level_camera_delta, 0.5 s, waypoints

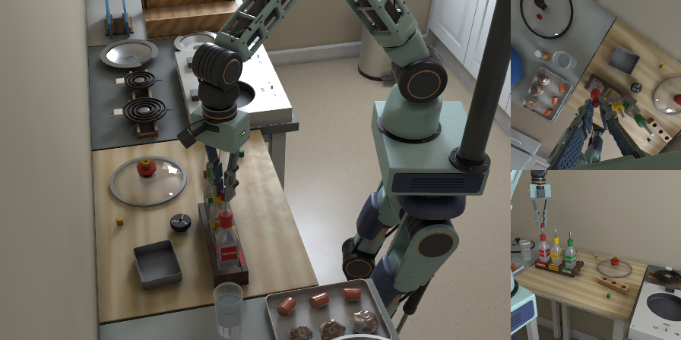R -66 857 979, 1 100 -1, -86 1 51, 15. Base. Camera 1972, 0 64 77, 100 0 0

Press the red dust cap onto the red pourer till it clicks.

R501513501500500500487
